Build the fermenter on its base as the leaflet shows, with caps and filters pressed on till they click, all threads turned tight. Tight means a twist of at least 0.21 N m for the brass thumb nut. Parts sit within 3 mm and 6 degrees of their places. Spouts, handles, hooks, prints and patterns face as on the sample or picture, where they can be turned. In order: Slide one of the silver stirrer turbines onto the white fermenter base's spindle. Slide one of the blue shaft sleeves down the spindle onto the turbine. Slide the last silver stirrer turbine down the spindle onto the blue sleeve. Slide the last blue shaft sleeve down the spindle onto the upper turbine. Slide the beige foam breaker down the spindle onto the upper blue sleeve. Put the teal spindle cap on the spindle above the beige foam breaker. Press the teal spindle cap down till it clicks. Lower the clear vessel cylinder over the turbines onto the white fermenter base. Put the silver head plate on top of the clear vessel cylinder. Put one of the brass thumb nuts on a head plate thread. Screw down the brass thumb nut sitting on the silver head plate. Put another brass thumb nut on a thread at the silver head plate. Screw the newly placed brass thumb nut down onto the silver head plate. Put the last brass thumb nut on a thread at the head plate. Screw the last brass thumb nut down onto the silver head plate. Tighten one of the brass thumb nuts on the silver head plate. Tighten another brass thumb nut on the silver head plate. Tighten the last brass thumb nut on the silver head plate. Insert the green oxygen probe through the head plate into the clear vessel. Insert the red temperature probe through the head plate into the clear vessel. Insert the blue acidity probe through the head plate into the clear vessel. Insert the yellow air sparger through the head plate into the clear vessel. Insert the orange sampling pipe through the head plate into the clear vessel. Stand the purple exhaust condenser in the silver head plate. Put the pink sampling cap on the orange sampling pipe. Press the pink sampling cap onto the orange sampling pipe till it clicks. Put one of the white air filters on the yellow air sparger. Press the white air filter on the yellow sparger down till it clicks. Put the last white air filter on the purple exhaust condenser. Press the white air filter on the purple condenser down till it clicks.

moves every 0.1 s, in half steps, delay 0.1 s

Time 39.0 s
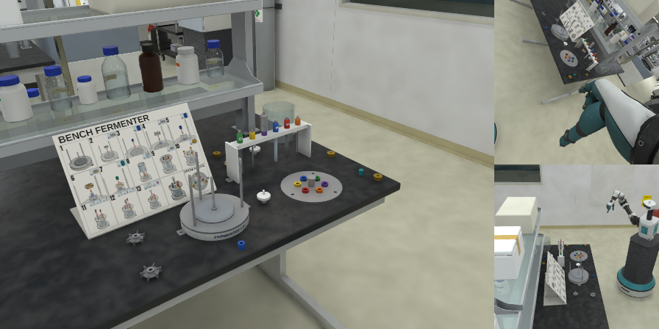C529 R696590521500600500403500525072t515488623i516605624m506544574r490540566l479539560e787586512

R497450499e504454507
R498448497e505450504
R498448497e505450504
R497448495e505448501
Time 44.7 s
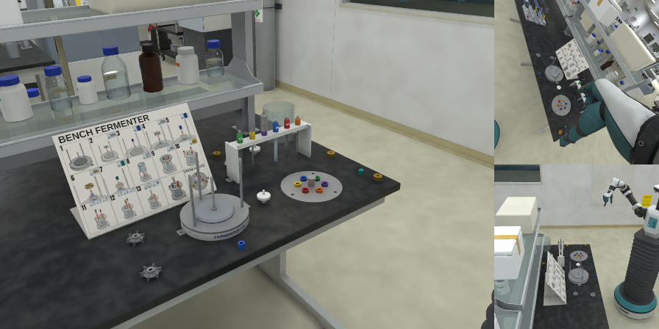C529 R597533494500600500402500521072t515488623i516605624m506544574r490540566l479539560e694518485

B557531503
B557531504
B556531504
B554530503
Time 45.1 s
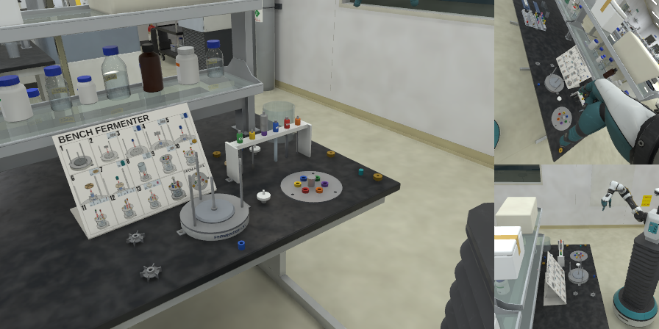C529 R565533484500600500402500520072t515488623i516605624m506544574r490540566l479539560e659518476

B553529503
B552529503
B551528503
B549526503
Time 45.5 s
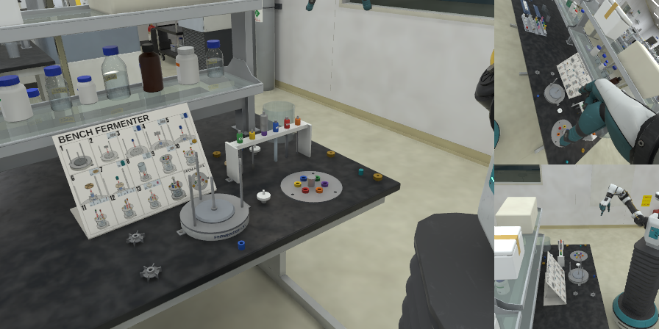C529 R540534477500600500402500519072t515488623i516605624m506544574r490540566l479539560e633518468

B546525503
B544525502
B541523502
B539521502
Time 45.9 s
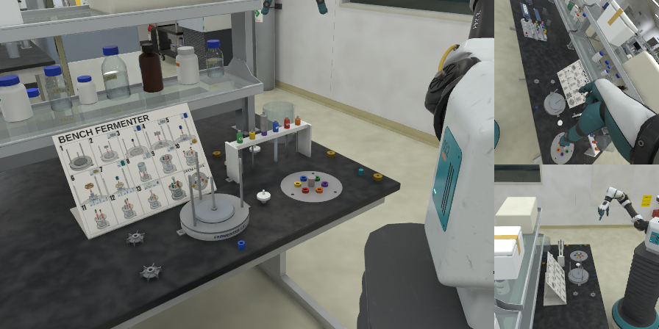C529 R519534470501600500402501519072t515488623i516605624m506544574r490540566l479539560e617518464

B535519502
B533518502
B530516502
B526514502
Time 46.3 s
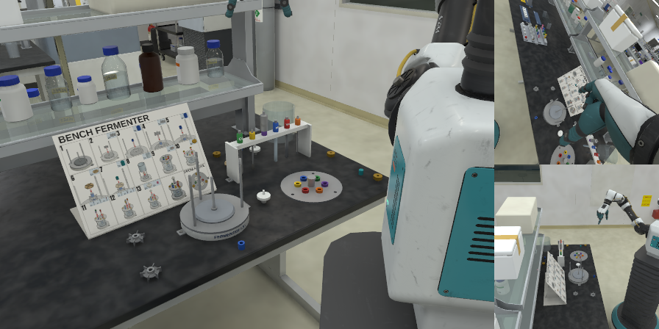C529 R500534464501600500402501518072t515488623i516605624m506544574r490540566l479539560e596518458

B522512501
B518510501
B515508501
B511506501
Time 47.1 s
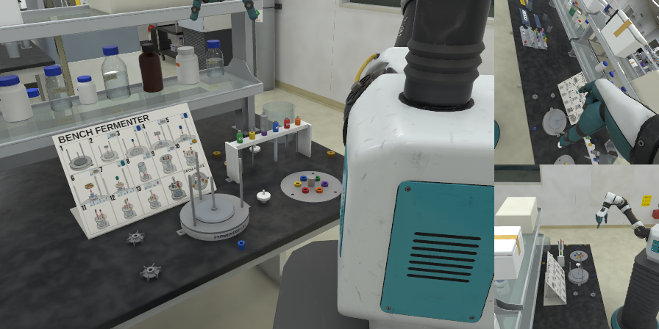C529 R487534459501600500402501518072t515488623i516605624m506544574r490540566l479539560e584518454

hold
hold
hold
hold
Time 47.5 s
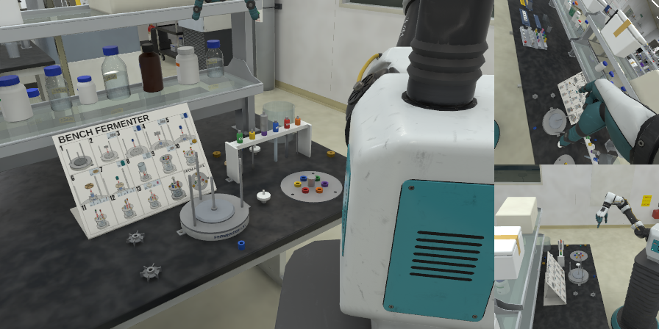C529 R488533459500600500402500518072t515488623i516605624m506544574r490540566l479539560e585518454

hold
hold
hold
R496498498
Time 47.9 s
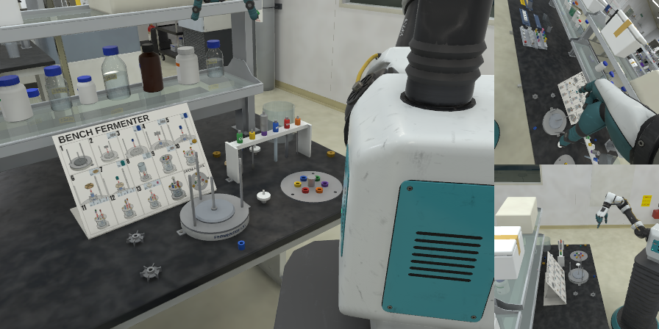C529 R488533459500600500402500518072t515488623i516605624m506544574r490540566l479539560e584518454

R491500501
R482504509498502501500
R473508517498506504500
R463516525496508505500
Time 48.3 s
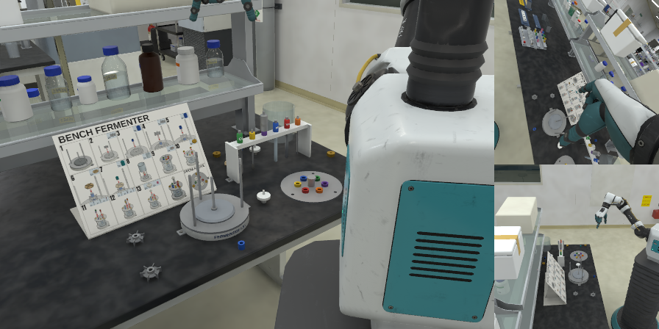C529 R485535461499600499402499519072t515488623i516605624m506544574r490540566l479539560e582520456

R456522531494508506500
R450530537494510506500
R443538541494514509500
R439546542492516510500
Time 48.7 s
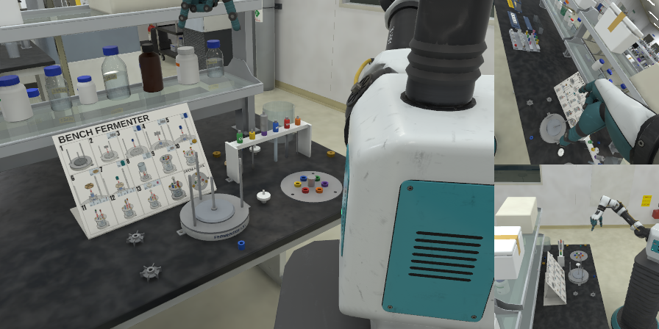C529 R476541469494600495404496526072t515488623i516605624m506544574r490540566l479539560e575529464

R433554543489518509500
R431562544489518509500
R433570543489520509500
R433578541489522509500
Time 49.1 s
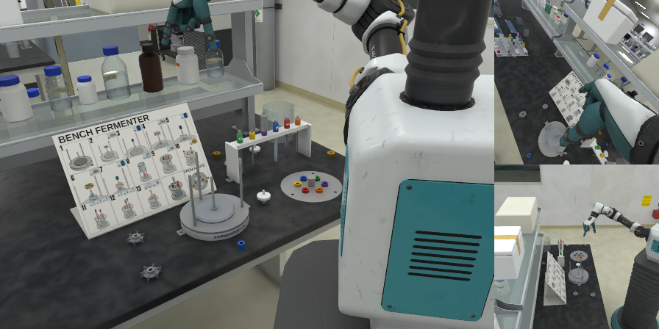C529 R463554478487598488408493539072t515488623i515605624m506544574r490540566l479539560e564546472

R436584537486524508500e447596516
R440590532487524506500e453596507
R446592526487524506500e454602502
R452590522487524506500e461592493
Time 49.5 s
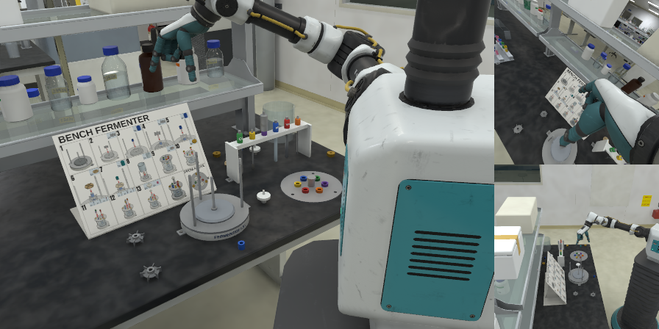C529 R451572485480596481416493554072t515488623i515606624m506544574r490540566l479539560e554565474

R460588515489524505500
R467580511490522503500
R474572504492518502500
R480564503492516502500
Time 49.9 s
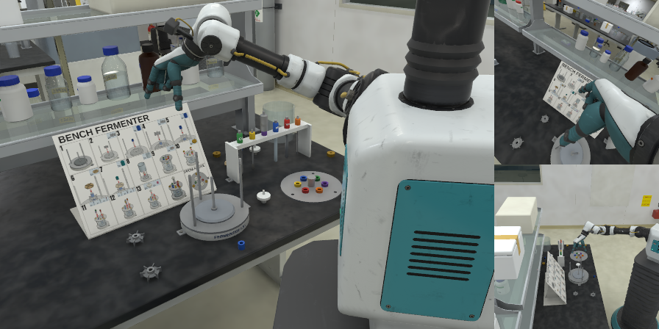C529 R444589488474594477425496566072t515488623i515606624m506544574r490540566l479539560e548581471

R486552499494514501500
R490538499496510500500
R493524497497506499500
hold
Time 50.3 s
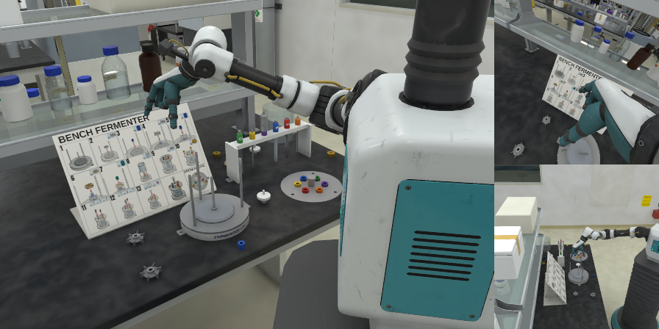C529 R442598488472593475430498572072t515488623i515606624m506544574r490540566l479539560e546589468

hold
R501496497
hold
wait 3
R500494496
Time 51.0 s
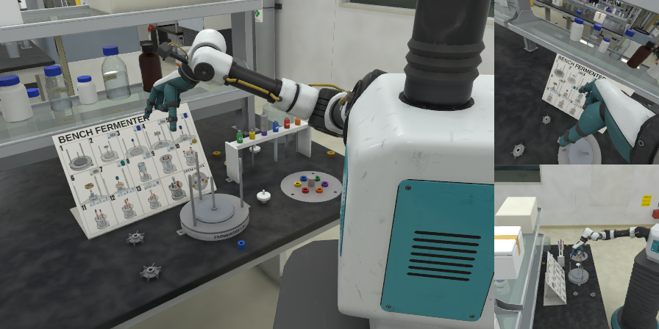C529 R442599488472593475430498572072t515488623i515606624m506544574r490540566l479539560e545589468

R500492496
hold
hold
hold
R491514501498504501500t500510501i500490501
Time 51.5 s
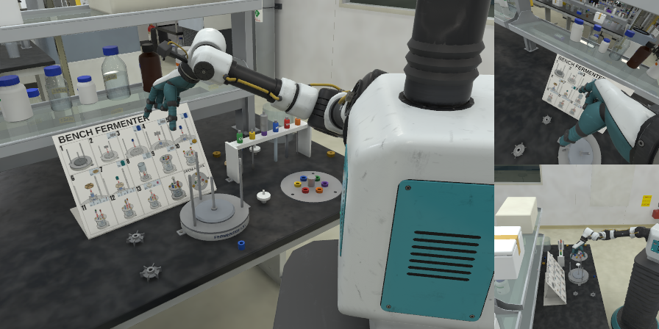C529 R442598488472593475430498572072t515488623i515606624m506544574r490540566l479539560e545589468

R483534503497510502500t500512501i500489501
R474558504493516504500t500513501i500487500
R469574503494520506500t500510497i499487490
R465588500494524506500t500511490i500486484
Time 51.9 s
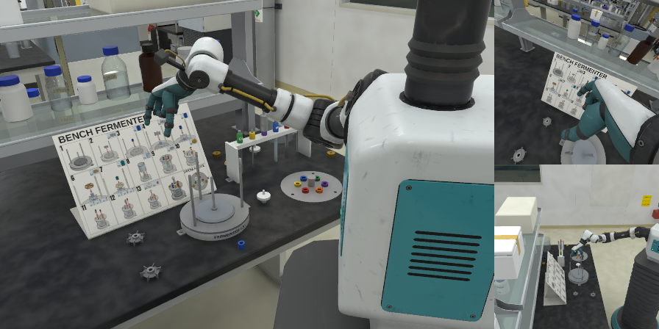C529 R438606489468591474436499577051t515501624i515591625m506544574r490540566l479539560e540600462

R464598499491528505500t501513483i501489484
R464604494492530502500i502490491
R464604491494528501500t501511491i502489497
R466604486496528500500t501511497i501495500
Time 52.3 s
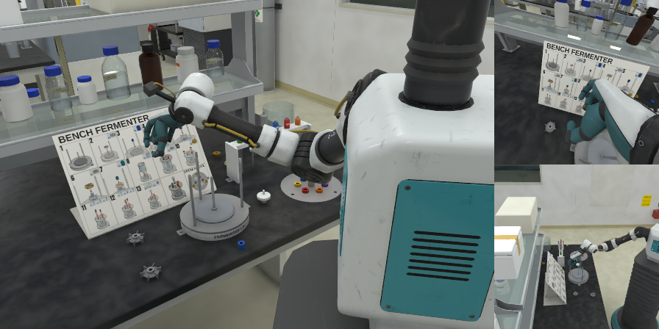C529 R431626489461589476452502587029t516515608i517575608m506544574r490540566l479539560e531616449

R469606484496530500500t501510499i500495500
R472606477497530499500t500502499i500497500
R476606472498528501500
R482602466499526503500t500499500
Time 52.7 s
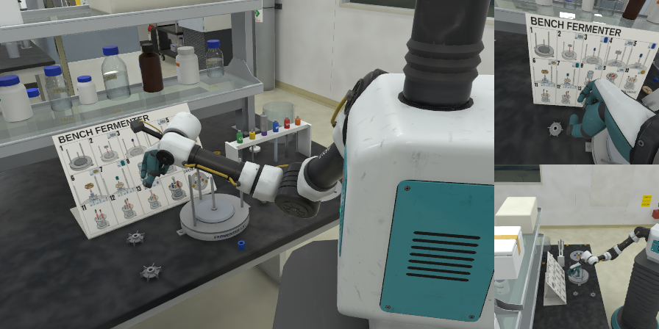C529 R424648486457588481469505595016t517525606i517568607m506544574r490540566l479539560e522625434

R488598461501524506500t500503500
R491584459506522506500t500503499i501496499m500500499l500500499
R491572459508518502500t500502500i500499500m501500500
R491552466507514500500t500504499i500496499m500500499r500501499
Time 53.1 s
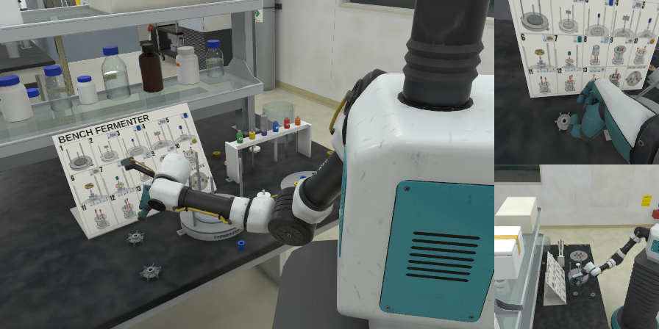C529 R421667479452587490485503599013t517526606i518566607m506544574r490540566l479539560e520631421

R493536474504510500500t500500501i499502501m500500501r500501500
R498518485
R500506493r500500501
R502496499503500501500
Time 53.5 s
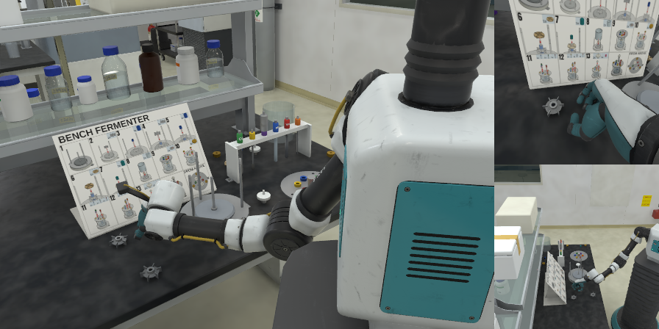C529 R419674475452588495491501600013t517527606i517567608m506544574r490541566l479539559e518631416

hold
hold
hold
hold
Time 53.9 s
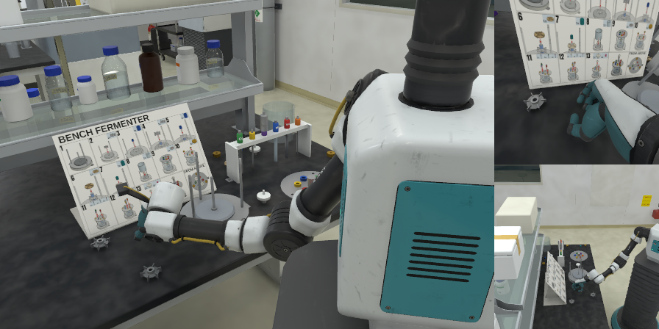C529 R420674475452587496491500600013t517527607i517567608m506544574r490540566l479539559e518632416

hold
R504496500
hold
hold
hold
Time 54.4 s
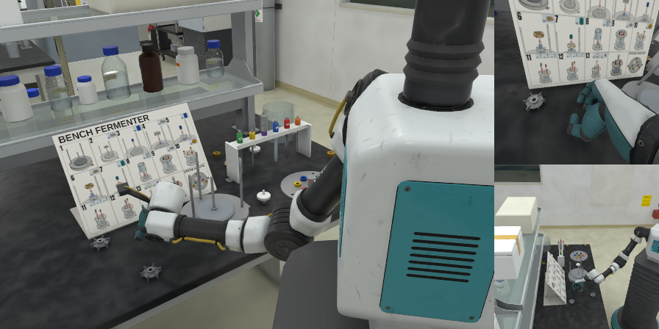C529 R420674475452588496491500600013t517527607i517567608m506544574r490540566l479539559e518632416

B501501500
B506505501
B515513503
B521518504
B519515503
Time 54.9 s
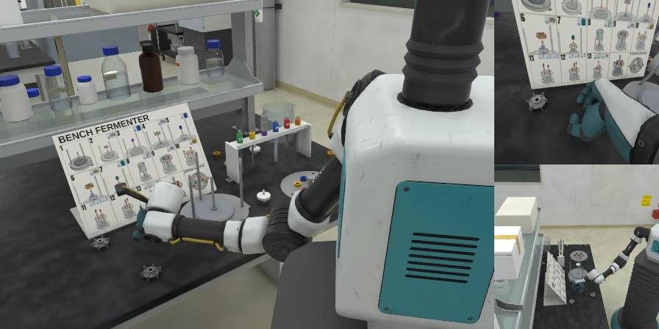C529 R416674473451587495490500599013t517527607i517567608m506544574r490540566l479539559e512632412

hold
hold
hold
hold
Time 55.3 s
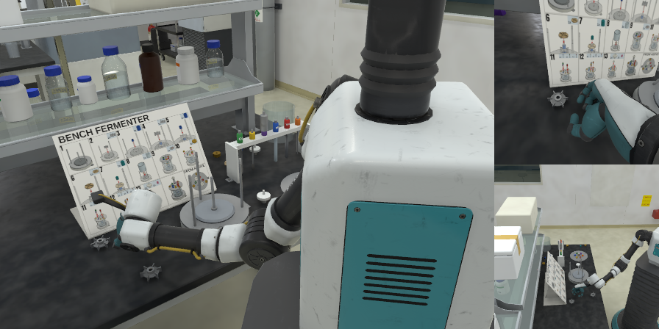C529 R409675469452588495490500599013t517527607i517567608m506544574r490540566l479539559e510632412

hold
hold
hold
hold
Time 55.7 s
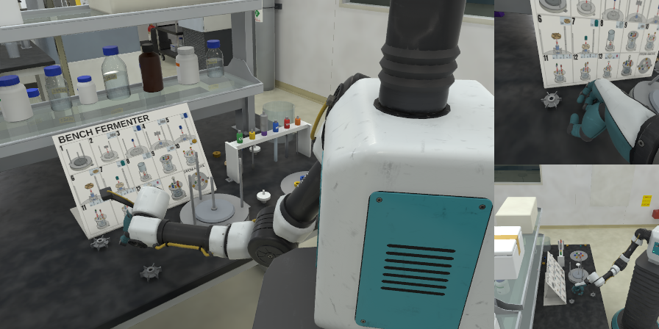C529 R411674469452587495490500599013t517527607i517567608m506544574r490540566l479539559e509632411

hold
hold
hold
R493486500500494500500
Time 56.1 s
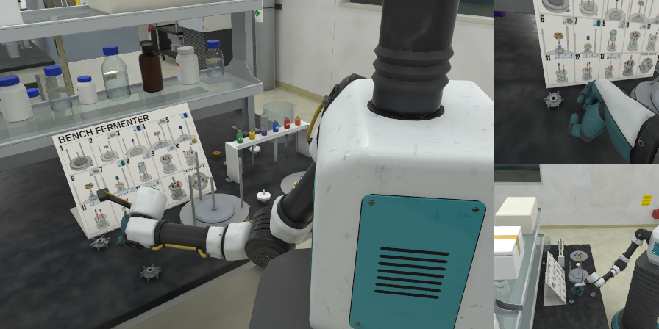C529 R410674469452587495490500599013t517527607i517567608m506544574r490540566l479539559e509632411

R485476502500488500500
R476474507500484500500
R472482508499480498500
R467488511500476500500
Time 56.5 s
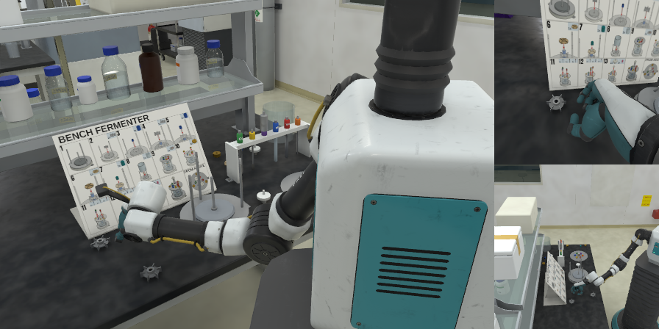C529 R407671470453588491481500598013t517527607i517567608m506544574r490540566l479539559e506629414

R467494511500474500500
R469500510500474500500
R469502507501478502500
R477510505501484502500
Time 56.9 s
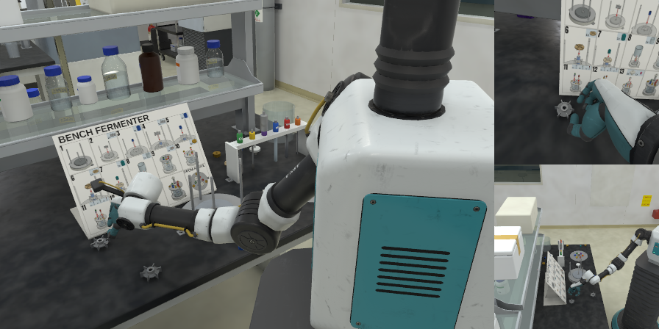C529 R401671472455588483466501594013t517527607i517567608m506544574r490540566l479539559e502626417

R483514503501488502500
R494510501
hold
R503496498500500500500
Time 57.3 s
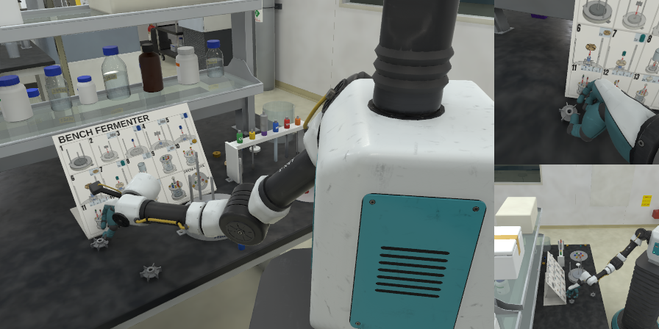C529 R397674473456587480458500591013t517527607i517567608m506544574r490540566l479539559e497622418

hold
hold
R490502492
R483510487
R480514486
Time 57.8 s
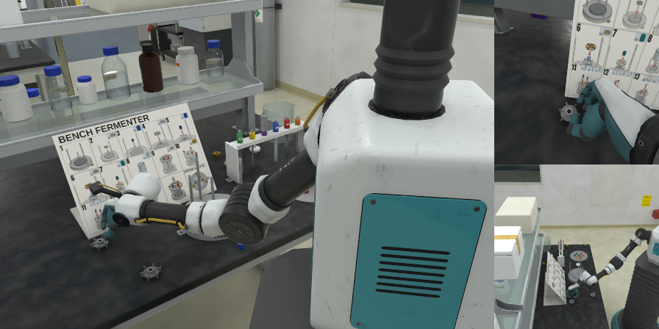C529 R396674473456587480458500591013t517527607i517567608m506544574r490540566l479539559e496622418

R487516489
R494514494
R502514496
R503506498
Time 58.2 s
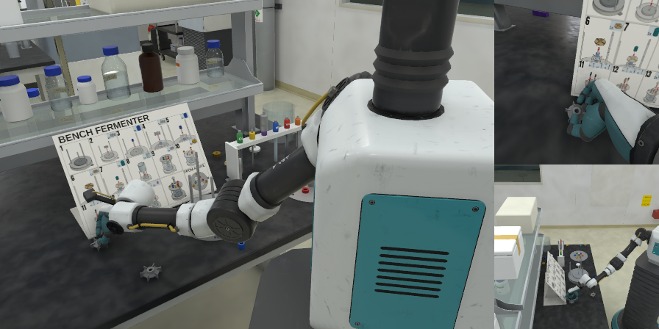C529 R393679472456587479458500591013t517527607i517567608m506544574r490540566l479539559e491618416

hold
hold
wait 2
Rt501505500i501495500
hold
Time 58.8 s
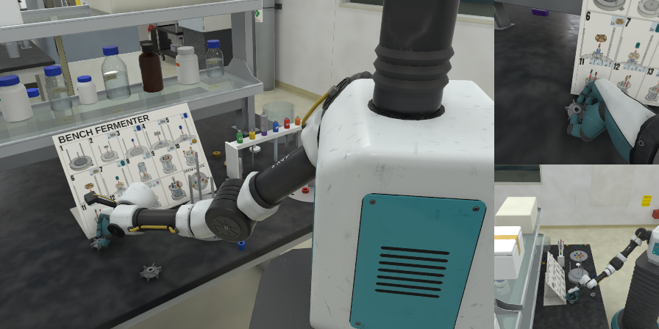C529 R393680472456587479458500591013t517527607i517567608m506544574r490540566l479539559e491618416

Ri500495500
Rt500502500i501495500
Ri501495500
Rt500502500i501494500
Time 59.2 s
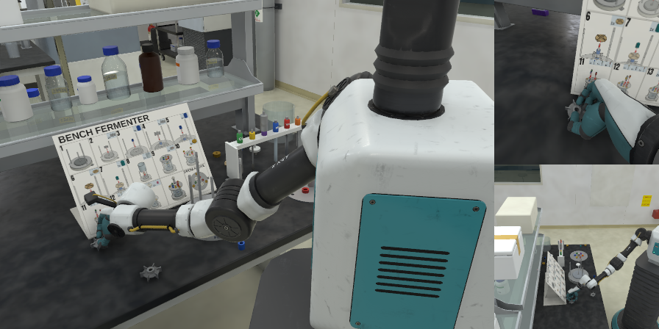C529 R393680472456587479458500591005t518532607i518561608m506544574r490540566l479539559e491618416

Rt500499499i500499499
Rt500501498i500498498m500500499r500500499
Rt500504497i500496497m500500497r500500497l500500498
Rl501500497
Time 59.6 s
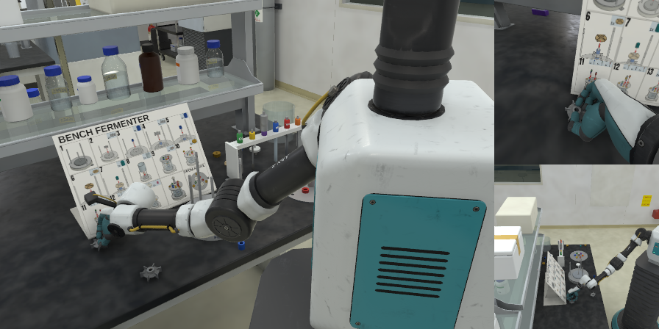C529 R393680472456587479458500591005t518531606i518559608m506544573r490540565l479539559e491618416

R501492497t500505498i501495498m500500497r500500497
R501476497t500502499i501496499m500500497r500500497l501501497
R504456500m500500497r500500497
R518442510500504500500m500500497
